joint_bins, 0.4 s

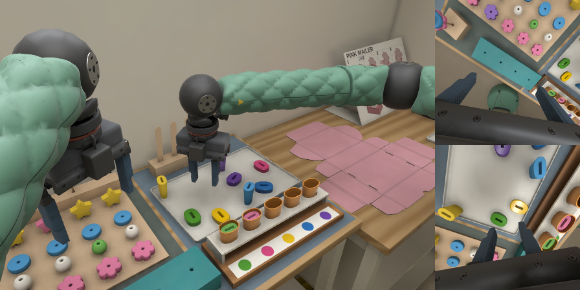R joints 80 36 -79 90 -98 95 -51, 866 -163 130, -1 0 -100, -97 -23 1, 41. L joints 93 34 -83 90 92 -99 56, 858 125 273, 0 0 -100, 0 -100 0, 110. Torso joints 691. Camera 519 324 601, 45 -71 -54, -85 -53 -1

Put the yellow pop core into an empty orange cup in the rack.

132 113 124 92 126 123 47 94 128 128 128 128 128 128 128 255 128
